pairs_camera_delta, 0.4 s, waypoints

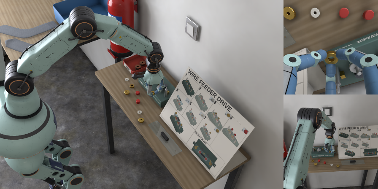R 54 -12 1728, 0 68 73, 39 -67 63, 18, tips 0 -17 146, 16 9 146, -14 8 146. Base. Camera 1361, 1 -68 -73

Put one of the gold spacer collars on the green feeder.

position x=+35 y=-61 z=+26 rotation rx=-0.3 ry=+10.3 rz=+11.2 grip=-14 thumb thumb_x=+0 thumb_y=+7 thumb_z=-3 index index_x=-10 index_y=-5 index_z=-4 middle middle_x=+10 middle_y=-5 middle_z=-5 | base forward=-1 left=+0 turn_left=+0.0
